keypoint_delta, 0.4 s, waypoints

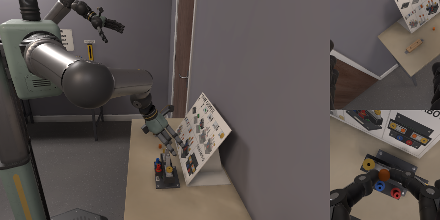R 21 486 770, 42 88 22, 57 -7 -82, 10, tips 0 -16 145, 23 81 144, 0 12 146, -23 79 145. L -297 129 1351, 80 56 -20, -47 38 -80, 126, tips 0 76 145, 23 -74 147, 0 -74 147, -23 -74 147. Camera 657, 1 41 91, 100 -3 0

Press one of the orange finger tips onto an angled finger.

R501507492507499492496500508t500515494i500500500m500479490r500500500 L501501502500499499500500499
